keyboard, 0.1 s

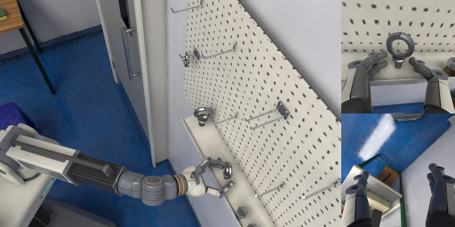R -82 1035 -26, 0 100 0, 36 0 93, 126, tips 0 -75 146, 12 74 147, -12 74 147. L 173 970 386, 90 29 31, 33 0 -95, 46, tips 0 32 145, 12 -31 146, -12 -31 147. Camera 2254, 0 85 53, 100 0 0

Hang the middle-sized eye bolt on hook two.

L> x1 thumb 0 -2 0 index 0 2 0 middle 0 2 0
